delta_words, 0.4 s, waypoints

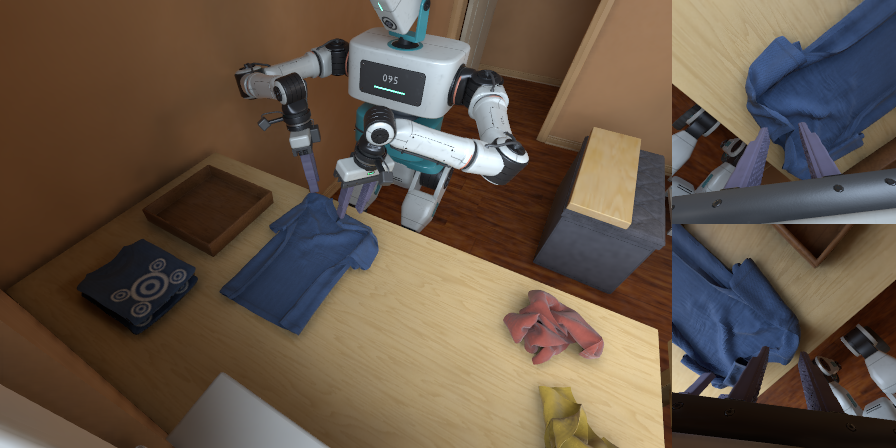R -61 601 760, 18 98 -12, -2 13 99, 45. L 37 601 649, -19 98 10, -88 -12 -47, 45. Base. Camera 690, 0 71 70, 100 0 0

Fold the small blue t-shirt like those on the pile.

R right 7 down 20 away 8 tipaway 4 cw 26 tipright 9 open 4 L left 2 down 19 away 7 tipaway 10 ccw 26 tipleft 1 B500500500
